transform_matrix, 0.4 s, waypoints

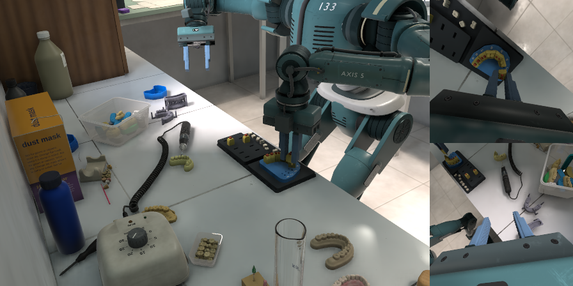R 396 -181 142, 32 54 -77, 86 -51 0, 50. L 413 277 62, 0 0 -100, -41 91 -1, 15. Base. Camera 895 838 515, -41 -77 -49, -87 50 -6
right matrix: 0.393 0.860 0.325 0.396 0.667 -0.510 0.543 -0.181 0.633 0.003 -0.774 0.142; gripper: 0.050
left matrix: -0.913 -0.409 0.005 0.413 -0.409 0.913 -0.003 0.277 -0.003 -0.005 -1.000 0.062; gripper: 0.015
base: 0.000 0.000 0.000

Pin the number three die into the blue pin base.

right matrix: 0.393 0.861 0.325 0.396 0.667 -0.509 0.543 -0.181 0.633 0.003 -0.774 0.142
left matrix: -0.917 -0.400 0.000 0.413 -0.400 0.917 -0.003 0.276 0.001 -0.002 -1.000 0.059; gripper: 0.000
